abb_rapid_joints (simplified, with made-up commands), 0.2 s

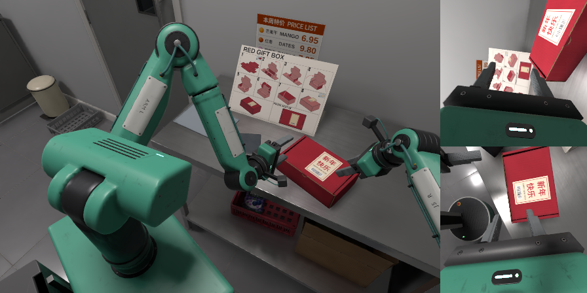R joints 100 38 -88 88 -63 73 -41, 643 -96 202, 0 53 -85, 100 1 1, 50. L joints 132 9 -137 132 -149 87 -127, 576 74 197, 98 5 -18, -18 -1 -98, 69. Torso joints 608. Base. Camera 69 -255 828, 41 55 -73, 76 -64 -5
T_ROB_R: MoveAbsJ [99.8,37.7,-87.8,88.5,-62.5,73.2,-40.7], v10, fine, tool0;
T_ROB_R: g_MoveTo 50.4;
T_ROB_L: MoveAbsJ [132.4,8.8,-136.5,131.9,-149.1,87.3,-126.8], v10, fine, tool0;
T_ROB_L: g_MoveTo 69.5;
Set_torso [608.4];
Set_base [0.0,0.0,0.0];

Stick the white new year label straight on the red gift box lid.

T_ROB_R: MoveAbsJ [102.2,41.2,-87.8,89.0,-60.0,76.4,-42.1], v300, fine, tool0;
T_ROB_R: g_MoveTo 70.8;
T_ROB_L: MoveAbsJ [132.4,8.8,-136.5,131.8,-149.0,87.2,-126.9], v10, fine, tool0;
